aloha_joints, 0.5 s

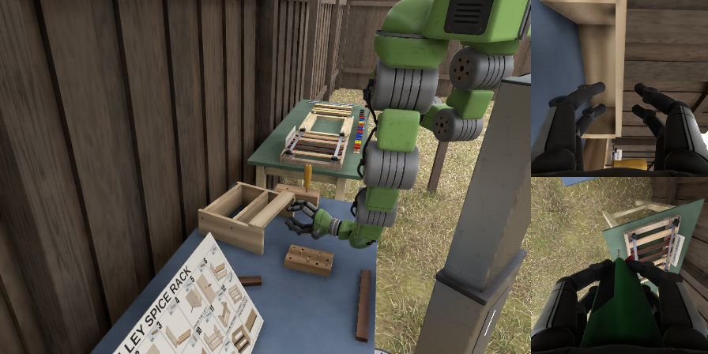R joints 29 10 67 58 120 147 72, 552 -460 432, 32 -18 -93, 90 35 24, 17, tips 20 -16 144, 18 18 145, -18 18 146, -18 -18 145. L joints -52 -10 26 33 -73 -93 -21, 475 81 108, 93 36 0, 0 -1 100, 40, tips 18 28 147, 18 -28 147, -18 -28 147, -18 28 147. Torso joints 845. Base. Camera -292 890 790, 68 -60 -43, -65 -76 3
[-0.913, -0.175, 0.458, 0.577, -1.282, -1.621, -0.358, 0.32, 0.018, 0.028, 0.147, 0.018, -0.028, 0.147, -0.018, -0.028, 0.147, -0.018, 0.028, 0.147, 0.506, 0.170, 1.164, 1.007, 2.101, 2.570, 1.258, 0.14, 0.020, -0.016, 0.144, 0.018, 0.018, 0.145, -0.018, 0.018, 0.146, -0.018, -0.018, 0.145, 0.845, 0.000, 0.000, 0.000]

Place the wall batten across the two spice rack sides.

[-0.873, -0.166, 0.458, 0.570, -1.322, -1.581, -0.370, 0.30, 0.018, 0.026, 0.147, 0.018, -0.026, 0.147, -0.018, -0.026, 0.147, -0.018, 0.026, 0.147, 0.506, 0.169, 1.169, 1.005, 2.098, 2.574, 1.256, 0.02, 0.019, 0.013, 0.127, 0.018, -0.024, 0.117, -0.018, -0.023, 0.121, -0.018, 0.022, 0.121, 0.845, 0.000, 0.000, 0.000]
